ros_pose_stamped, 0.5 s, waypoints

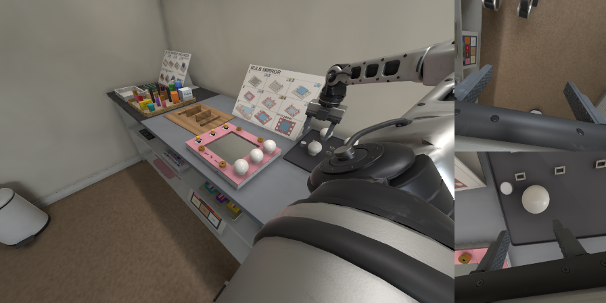R 182 -661 111, 0 1 -100, -100 -6 0, 66. L 293 199 395, 0 0 -100, 0 100 0, 110. Base. Head -48 39. Camera 98 -63 432, 52 -57 -63, -74 -68 0
right_pose: {position: {x: 0.1823, y: -0.6609, z: 0.1110}, orientation: {x: -0.727, y: 0.687, z: 0.002, w: 0.003}}
right_gripper: {position: 0.0660}
left_pose: {position: {x: 0.2928, y: 0.1988, z: 0.3954}, orientation: {x: 0.000, y: -1.000, z: 0.001, w: 0.000}}
left_gripper: {position: 0.1100}
base: {forward: 0.0000, left: 0.0000, turn_left: 0.000}
head: {pan: -0.829, tilt: 0.688}

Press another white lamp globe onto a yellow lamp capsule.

right_pose: {position: {x: 0.1696, y: -0.6897, z: 0.1014}, orientation: {x: -0.740, y: 0.673, z: 0.001, w: 0.000}}
left_pose: {position: {x: 0.2926, y: 0.1986, z: 0.3958}, orientation: {x: 0.000, y: -1.000, z: 0.000, w: 0.000}}
